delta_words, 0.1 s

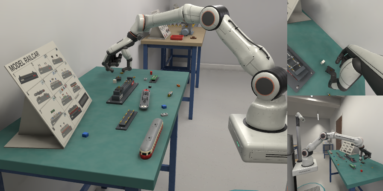R -135 444 1602, 0 100 1, -100 0 0, 23, tips 24 36 154, 24 98 156, 9 62 105, -14 57 94, -30 55 84. Base. Camera 485, 0 34 94, 100 0 0

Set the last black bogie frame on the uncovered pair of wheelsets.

R down 4 tipaway 0 close 1t500500500i500500500m500500499r500500500l500501499 B500500500
